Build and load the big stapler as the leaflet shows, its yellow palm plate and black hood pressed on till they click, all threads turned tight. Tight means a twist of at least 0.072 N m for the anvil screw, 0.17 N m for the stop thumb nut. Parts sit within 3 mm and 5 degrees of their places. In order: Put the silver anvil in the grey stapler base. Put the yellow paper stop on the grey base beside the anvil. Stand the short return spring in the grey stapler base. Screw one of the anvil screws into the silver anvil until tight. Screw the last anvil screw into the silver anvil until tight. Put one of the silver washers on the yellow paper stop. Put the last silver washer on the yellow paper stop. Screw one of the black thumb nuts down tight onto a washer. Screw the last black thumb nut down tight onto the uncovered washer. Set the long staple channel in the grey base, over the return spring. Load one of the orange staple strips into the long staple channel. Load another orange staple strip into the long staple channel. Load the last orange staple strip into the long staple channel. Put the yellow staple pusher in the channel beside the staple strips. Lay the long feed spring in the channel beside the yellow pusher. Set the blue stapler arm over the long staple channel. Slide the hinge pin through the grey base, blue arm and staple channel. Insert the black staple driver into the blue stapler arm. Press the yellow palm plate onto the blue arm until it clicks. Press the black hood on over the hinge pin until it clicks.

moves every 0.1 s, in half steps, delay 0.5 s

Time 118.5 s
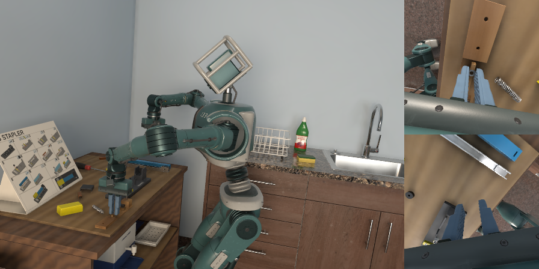C511 R445603685500600500585500553025e495546741 L432640548499600499402500521011e476556496

L505464610500414500500
L505486612500410500500
L506508615500408500500
L504524614502408501500
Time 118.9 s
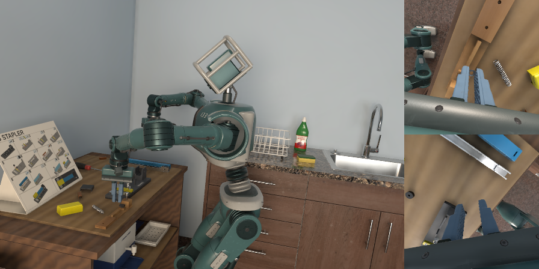C511 R445603685500600500585500553025e495546741 L432629558499600500400499494011e473552498

L504532604502416501500
L505534585502430501500
L502530556502454501500
L500524527502476501500
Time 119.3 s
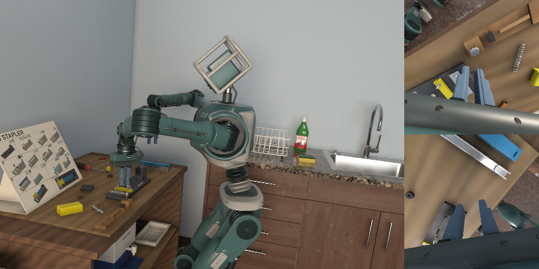C511 R445603685500600500585500553025e495546741 L433623583499600499424499435011e461547514

L500512510
L500504503500498500500
hold
hold
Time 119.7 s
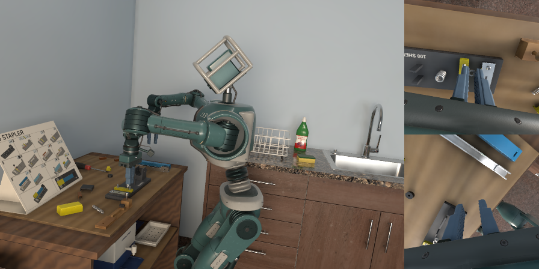C511 R445603685500600500585500553025e495546741 L433630604499600499472499404011e452550534

L498504499
L500510500
L500514500
L500516500
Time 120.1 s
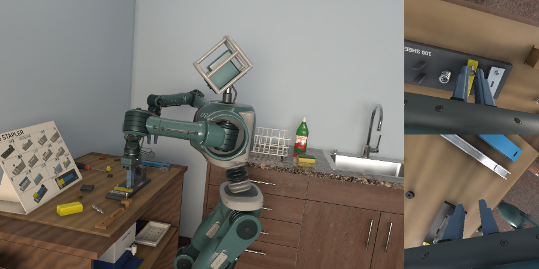C511 R445603685500600500585500553025e495546741 L433632606499600500478499402011e451552537

L500514500e498504506
L500512500e499500504
hold
hold
